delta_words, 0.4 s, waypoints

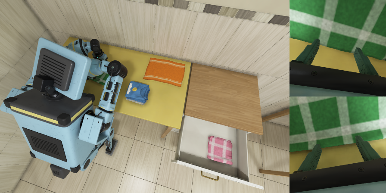R -432 908 605, 12 96 27, 92 -1 -39, 78. L -374 912 752, 0 100 -1, -92 0 39, 78. Base. Camera 1787, 0 90 43, 100 1 0

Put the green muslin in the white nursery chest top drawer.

R left 8 down 6 away 2 tipaway 1 cw 3 L right 4 down 6 near 2 cw 2 B500500500
